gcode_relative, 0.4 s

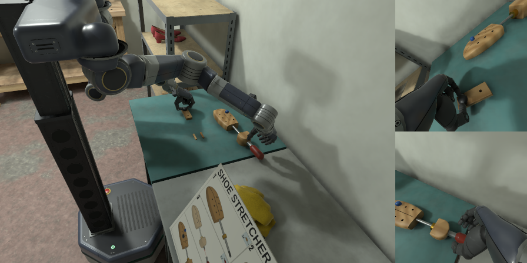R 601 -236 888, -18 39 -90, 98 10 -16, 41, tips 15 18 124, 21 74 125, 4 75 125, -13 75 121, -28 77 110. L 416 133 812, 0 0 -100, -99 -11 0, 9, tips 17 -30 107, 18 -63 108, 6 -44 66, -10 -41 58, -21 -40 53. Base. Camera 89 -847 1556, 29 70 -65, 94 -35 4

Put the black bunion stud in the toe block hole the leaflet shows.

T1 G91 G1 X0.0 Y0.0 Z0.0 A0.0 B0.0 C0.0 S41.2
T2 G91 G1 X0.3 Y0.0 Z5.4 A0.0 B0.0 C0.0 S0.0
T2 M100 (middle) 0.0 -1.0 -2.1
T2 M100 (ring) -0.4 -0.5 -1.1
T2 M100 (little) -0.4 -1.0 -2.1
